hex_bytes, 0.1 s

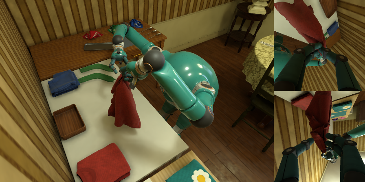R -99 632 792, 10 28 -96, 99 -1 11, 30, tips 0 -23 144, 12 24 146, -12 24 146. L -49 516 609, -44 73 52, -83 -56 8, 0, tips 0 6 145, 12 -2 146, -12 -5 147. Base. Camera 958, 0 71 71, 100 1 0

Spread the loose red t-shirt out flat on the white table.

7DC7E68548247DF808CA28007F48048008008008008008007F87F87FB7BC862781FFF800800800800800800800800800800800800
